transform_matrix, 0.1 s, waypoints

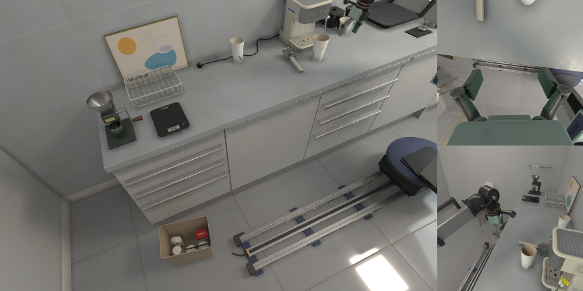R 448 599 1142, 14 19 -97, 11 -98 -17, 96. Base. Camera -484 1630 1815, 62 -18 -76, -38 -92 -10
matrix: 0.984 0.110 0.138 0.448 0.084 -0.979 0.186 0.599 0.155 -0.171 -0.973 1.142; gripper: 0.096
base: 0.000 0.000 0.000

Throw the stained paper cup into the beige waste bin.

matrix: 0.877 0.444 0.181 0.498 0.407 -0.889 0.211 0.593 0.255 -0.112 -0.961 1.129
